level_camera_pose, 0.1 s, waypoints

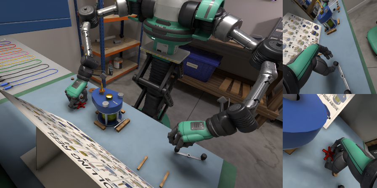R -246 515 528, 0 100 0, -50 0 -87, 8, tips 18 30 106, 18 63 107, 6 44 66, -10 41 59, -21 41 53. L 201 442 310, -3 100 1, 97 3 -24, 31, tips 15 -24 124, 24 -70 126, 6 -70 125, -10 -40 66, -22 -39 59. Base. Camera 525, 8 60 79, 99 -12 0
R439629382500600500450500413008t500500500i500500500m500500500r500500500l500500500 L550611328497600501597503476031t500500500i500500500m500500500r500500500l500500500 B500500500

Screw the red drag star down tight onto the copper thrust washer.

R439629382500600500450500413007t500501499i500498500m500500503r500500502l500499502 L550611327497600501597503476031
